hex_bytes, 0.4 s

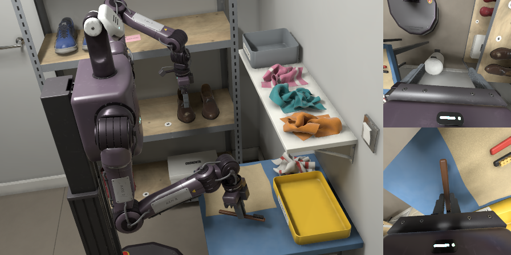R 69 1154 1116, 19 98 -8, 39 0 92, 13. L -123 1026 1715, 0 100 0, -12 0 99, 110. Base. Camera 1207, -5 57 82, 100 9 0

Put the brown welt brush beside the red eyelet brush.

90E9B97948B87E8B7EE98800800800800800800000800800800
